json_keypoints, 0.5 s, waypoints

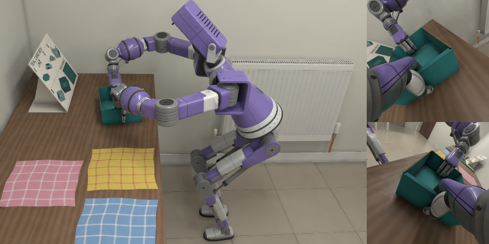R 587 -191 26, 0 -2 -100, -16 99 -2, 3, tips 15 38 123, 21 56 125, 4 57 124, -12 57 122. L 552 36 22, 0 4 -100, -12 99 4, 5, tips 16 -37 123, 21 -57 124, 4 -58 124, -12 -57 121. Base. Camera 470 1662 1051, -11 -84 -54, -99 9 6
{"right": {"points": [586.8, -189.3, 145.5, 588.6, -202.9, 25.7, 584.8, -179.7, 25.4], "thumb": [15.2, 38.1, 123.4], "index": [20.9, 56.4, 124.5], "middle": [3.7, 56.7, 123.5], "ring": [-11.7, 57.2, 121.8]}, "left": {"points": [552.7, 31.0, 141.8, 550.9, 48.6, 22.4, 553.9, 23.4, 21.3], "thumb": [15.9, -36.6, 123.0], "index": [21.2, -56.5, 124.0], "middle": [3.9, -57.6, 124.3], "ring": [-12.3, -57.0, 121.1]}, "base": [0.0, 0.0, 0.000]}

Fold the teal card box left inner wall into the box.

{"right": {"points": [586.3, -187.9, 144.7, 587.8, -202.7, 25.0, 583.6, -177.3, 24.5], "thumb": [15.2, 37.0, 123.4], "index": [20.7, 57.5, 124.6], "middle": [3.8, 57.8, 123.6], "ring": [-11.8, 59.3, 121.8]}, "left": {"points": [553.2, 32.1, 138.6, 550.8, 51.3, 19.3, 554.1, 23.5, 18.1], "thumb": [15.7, -35.5, 123.2], "index": [20.5, -57.7, 124.3], "middle": [3.9, -59.7, 124.4], "ring": [-12.3, -59.0, 121.1]}, "base": [-0.1, 0.4, 0.000]}
